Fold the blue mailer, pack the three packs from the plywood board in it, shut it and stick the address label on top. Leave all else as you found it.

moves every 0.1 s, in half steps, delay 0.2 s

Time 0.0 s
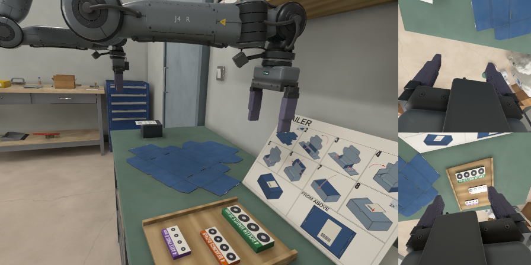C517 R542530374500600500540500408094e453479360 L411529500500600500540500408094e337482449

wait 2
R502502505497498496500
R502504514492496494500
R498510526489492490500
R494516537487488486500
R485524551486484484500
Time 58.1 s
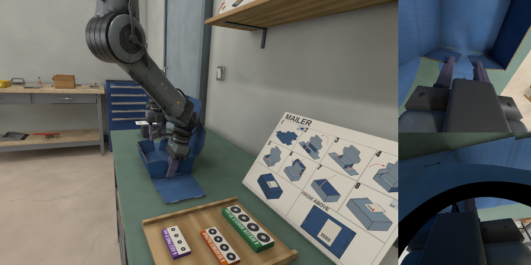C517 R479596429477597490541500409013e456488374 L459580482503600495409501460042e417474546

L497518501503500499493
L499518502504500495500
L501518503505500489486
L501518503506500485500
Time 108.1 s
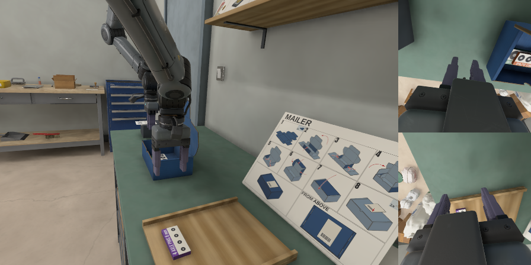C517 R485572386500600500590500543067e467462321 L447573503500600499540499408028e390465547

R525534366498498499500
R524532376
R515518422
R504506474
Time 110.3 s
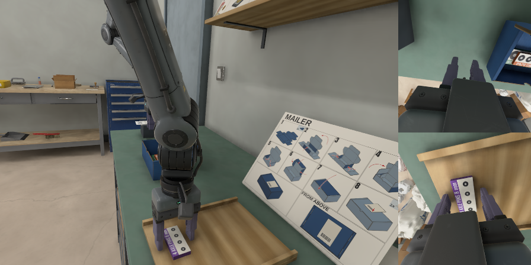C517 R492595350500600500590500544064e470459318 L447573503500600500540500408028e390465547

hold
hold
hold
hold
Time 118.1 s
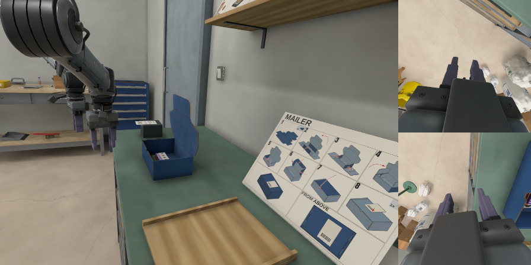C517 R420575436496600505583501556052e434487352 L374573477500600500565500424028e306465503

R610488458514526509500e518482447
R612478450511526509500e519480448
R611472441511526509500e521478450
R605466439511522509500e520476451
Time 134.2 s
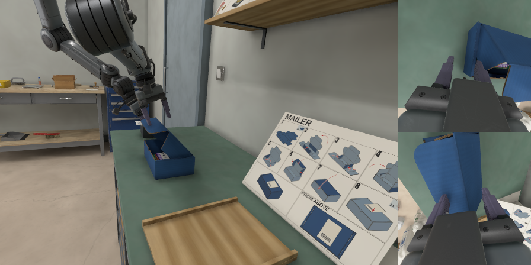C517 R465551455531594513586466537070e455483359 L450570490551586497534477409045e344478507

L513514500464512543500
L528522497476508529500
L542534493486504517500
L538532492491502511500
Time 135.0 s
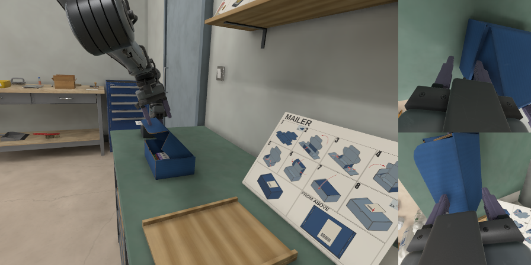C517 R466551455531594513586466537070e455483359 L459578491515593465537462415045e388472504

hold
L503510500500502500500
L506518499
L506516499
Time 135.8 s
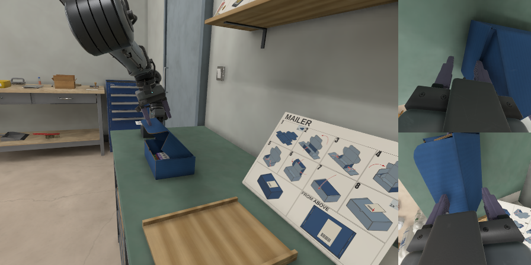C517 R465552455531594513587466537070e455483359 L459582491514593465536462415045e393470501

R512538502
R515538504
R515536504
R515532504
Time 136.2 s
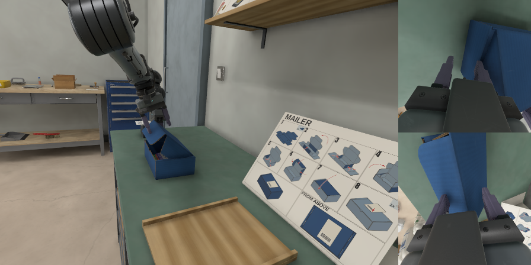C517 R465559455531594513587466536070e455483361 L459583491515592463535460415046e397469499

R513528503500500500500
R510524503497500503500
R507520501495500509500
R504520501494500513500
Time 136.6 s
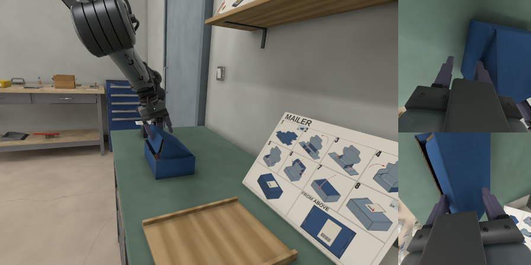C517 R467567456530595513587467536070e454483363 L459583491515592463535460415046e397469500

R504522498493500518500
R500520497494500516500
R498520496495500512500
R495520496496500507500
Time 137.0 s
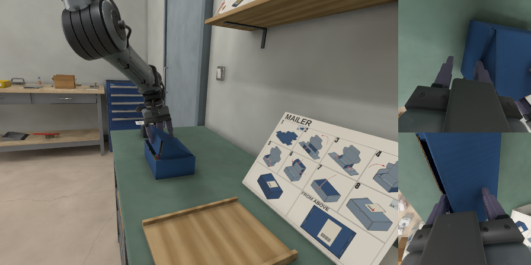C517 R467571456520598508590478538070e448485367 L459583491515592463535460415046e397469500

R494522495498500506500
hold
R500508497
hold
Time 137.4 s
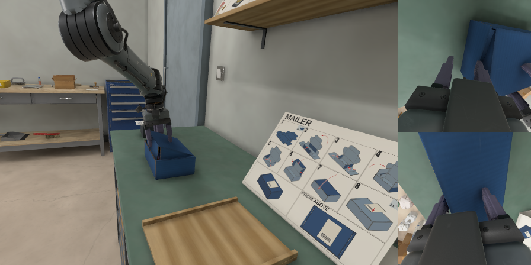C517 R466574455514599506591485538071e446486369 L459583491515592463535460415046e397469500

hold
R492506494497500503521
R484506492
R484506492
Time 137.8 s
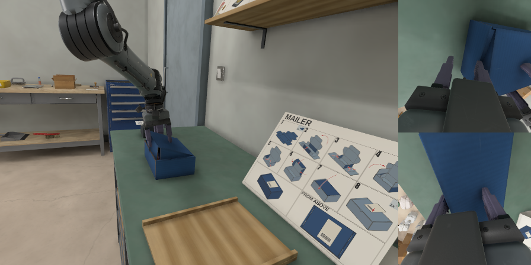C517 R466575455514599506591485538071e446486369 L459583491515592463535460415046e397469500

R489508494
R498512496
R500518497500500500500
R497522497
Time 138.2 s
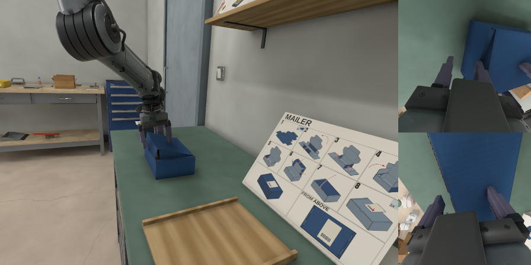C517 R463576454513599505591486538092e445486369 L459583491515592463535460415046e397469500

R497520497
R500520497
R500520497
R501518498
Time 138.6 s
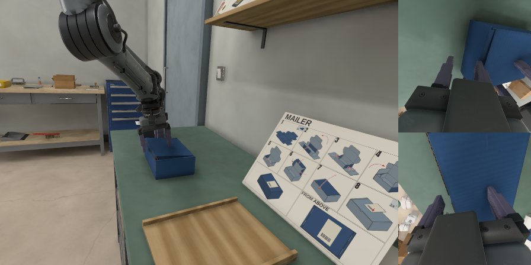C517 R463580454514599506591485538092e445486370 L459583491515592463535460415046e397469500

R501514498
R500514497
hold
R500512497
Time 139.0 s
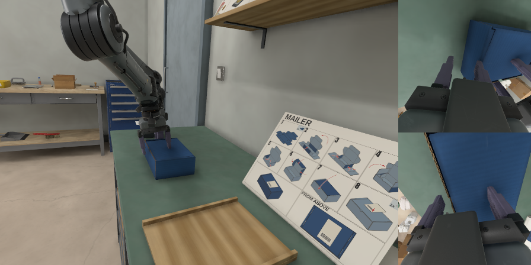C517 R463582454514599506591485538092e445486371 L459583491515592463535460415046e397469500

hold
hold
R500484497 L500494500
R504462495498500506460 L496474505509500502484
R526460485502500510460 L475472521519514495500
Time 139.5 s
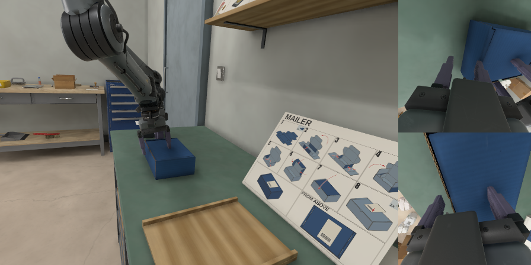C517 R463582454515599506591484538092e445486371 L459583491515592463535460415046e397469500

R552478468504498514460 L453482544531528487500
R565490455504498514500 L437492551537536484500
R572490453506500515500 L433490556541540482500
R578488450506500515465 L432488558542542480500
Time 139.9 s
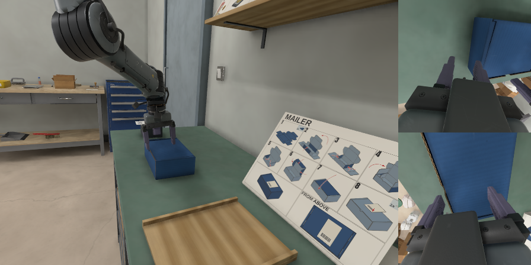C517 R469575450508599507592489538092e444486366 L454578496516595475524471407034e379473508

R578488450506500515500 L432488558542542480500e404468556
R558490465505500512500 L433488559544542482500
R524496486 L436486559542542480500
L432486558541542482500
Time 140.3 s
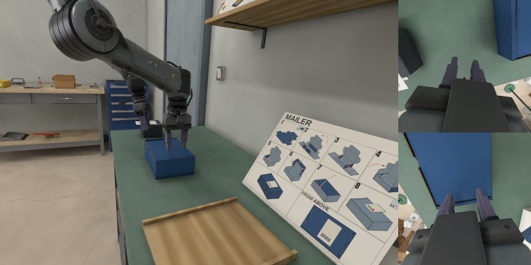C517 R485573439497599512592498538047e445486364 L439575508525597499491502400030e356469521

R497502500 L430486556541542482500
L436484556542542480500
L437484557545542480500
L439482556545542480500
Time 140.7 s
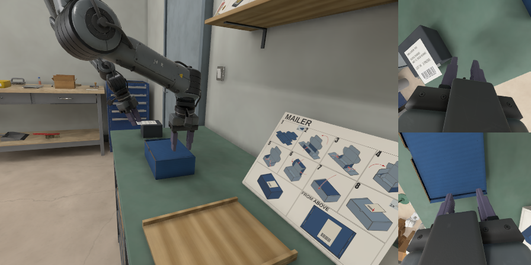C517 R488572437495599513592500538047e446486365 L424572521541589518463535414030e339460529

L437482554543544479500
L443484554543544479500
L449486549543542479500
L479502547535534482500e507518488
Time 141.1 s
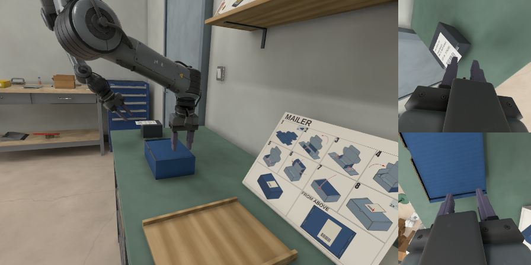C517 R488572437495599513592500538047e446486365 L410568532561574529447565446030e329454531

L522528549522522489500
L541530539512510495500
L521516515
hold
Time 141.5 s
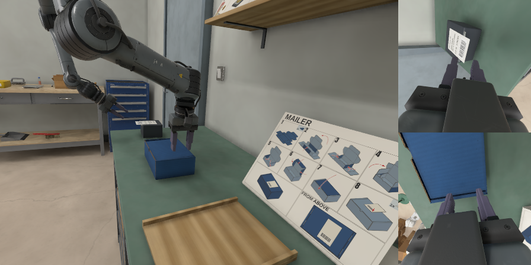C517 R488572437495599513592500538047e446486365 L404568542575559528445580477030e330457528

hold
L502500501
hold
hold
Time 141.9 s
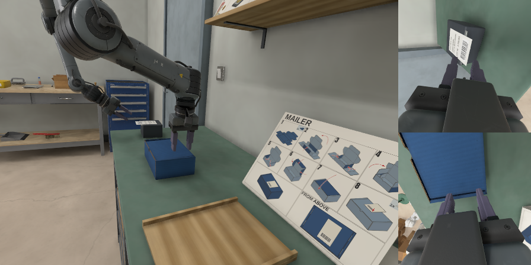C517 R488572437495599513592500538047e446486365 L408571545577557528446582481030e332460527

L502502501
hold
hold
hold
L520526504500498500500
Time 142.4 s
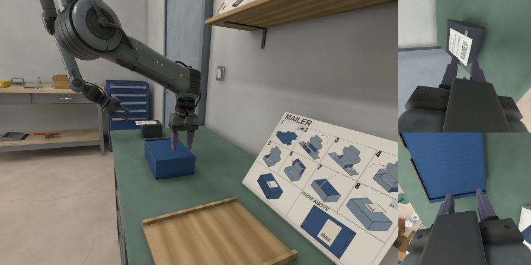C517 R488572437495599513592500538047e446486365 L409571546577557528446582481030e332460527

L538546508500496500500
L543542507
L534526512500498500490
L525512513
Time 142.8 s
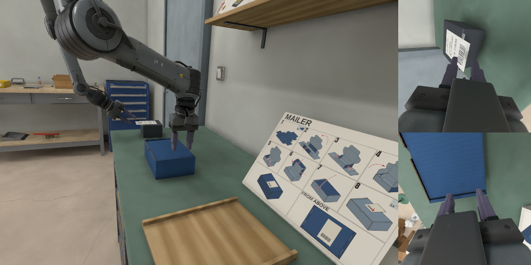C517 R488572437495599513592500538047e446486365 L414577547577557529447582480030e337465523

L519504508499500502470
R500500500 L513494506
L508488506
L507486504
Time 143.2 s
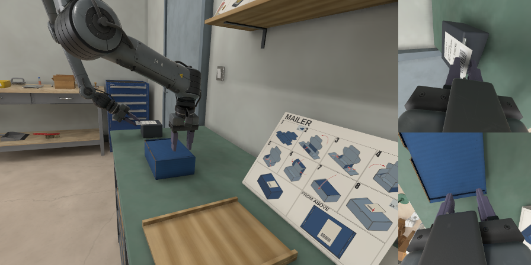C517 R488572437495599513592500538047e446486365 L419580549576558529446582479013e342469520

L505494504
hold
L502502501
hold
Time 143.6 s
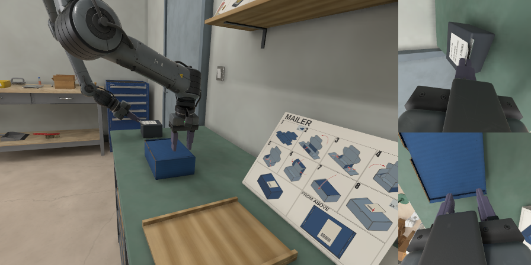C517 R488572437495599513592500538047e446486365 L421576549577557529447582480000e341466523

hold
L503492503
L507482504
L513470506
L516460508
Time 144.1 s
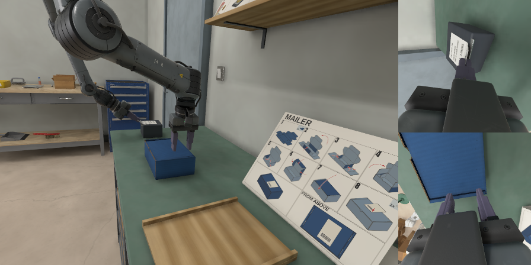C517 R488572437495599513592500538047e446486365 L421576549576558529446582479000e341466524

L516456506
L512452505e489464529
L510436503e481452536
L509426495e472448534
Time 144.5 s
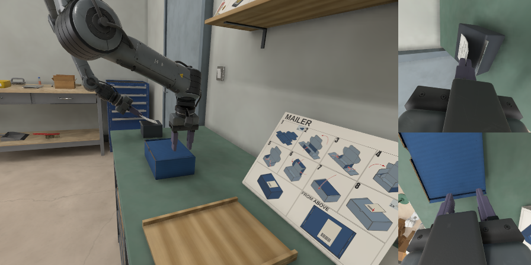C517 R488572437495599513592500538047e446486365 L424568551576558530446582479000e338460529

L526450449e489478514
L549482400e515518491
L562498375e530542476
L558500377500498500500e537550468
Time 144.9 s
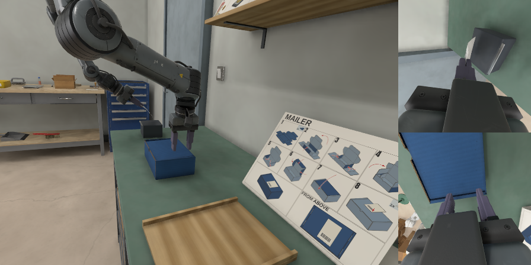C517 R488572438495599513592500538047e446486365 L426555550576558530446582479000e334451535

L557500378e542554462
L559500378e547556456
L558500379501498498500e550556448
L557500378e555556439
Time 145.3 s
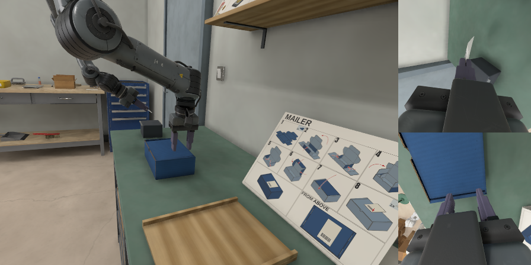C517 R488572437495599513592500538047e446486365 L440554520576558530446582479000e342461529

L558500377500498500500e558554433
L559498378e560550425
L558498379e562546419
L558500379e564540410
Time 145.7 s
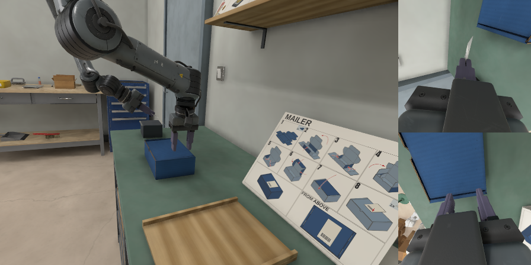C517 R488572437495599513592500538047e446486365 L453554493576557531447582478000e354473516

L558500379500498500500e565534403
L553498386e560524402
L533498429
hold
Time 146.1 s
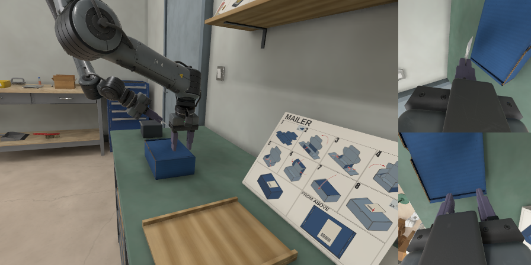C517 R488572437495599513592500538047e446486365 L464554470576557532447582478000e368482496

hold
hold
L501518498
L502536501
